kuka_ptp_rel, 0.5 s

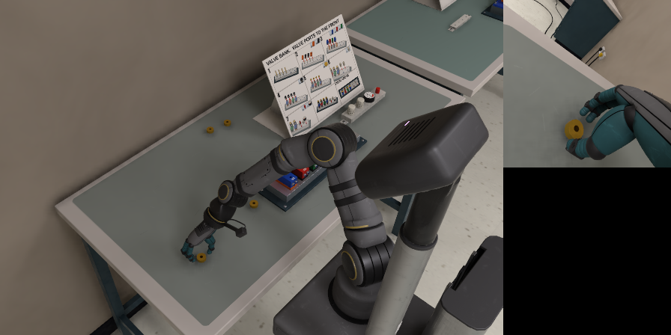R joints 27 40 40 112 27 19 -89, 463 156 25, 0 0 -100, 40 92 0, 36, tips 13 15 104, 20 64 105, 5 64 105. Torso joints 585. Base. Camera -187 634 1173, 48 -51 -71, -72 -69 0

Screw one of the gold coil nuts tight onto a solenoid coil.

PTP_REL {A1 -0.10, A2 0.84, A3 -0.09, A4 -0.29, A5 -0.39, A6 -0.17, A7 -0.46}
GRIP(24.2)
SET_thumb({thumb_x -0.2, thumb_y 7.9, thumb_z 0.0})
SET_index({index_x 0.0, index_y -7.4, index_z 0.0})
SET_middle({middle_x 0.0, middle_y -8.6, middle_z 0.0})
